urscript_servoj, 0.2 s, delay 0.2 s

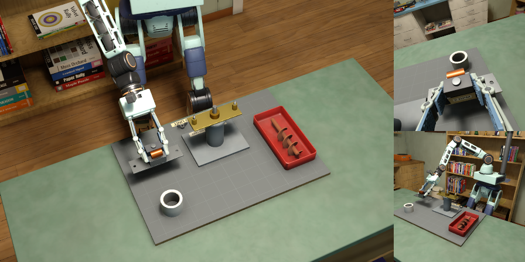R joints 50 62 44 99 -15 -11 142, 734 -105 111, 79 19 -58, 24 -97 0, 51. Torso joints 383. Base. Camera 1741 -119 1388, -64 9 -77, 18 98 -3
servoj([0.8801, 1.0846, 0.7751, 1.7218, -0.2540, -0.1996, 2.4761])
rq_move(160)
set_torso([0.383])
set_base([0.000, 0.000, 0.0000])

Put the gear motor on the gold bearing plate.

servoj([0.9215, 0.8772, 0.8472, 1.7613, -0.1479, -0.0747, 2.5013])
rq_move(178)
set_base([0.000, 0.000, 0.0001])
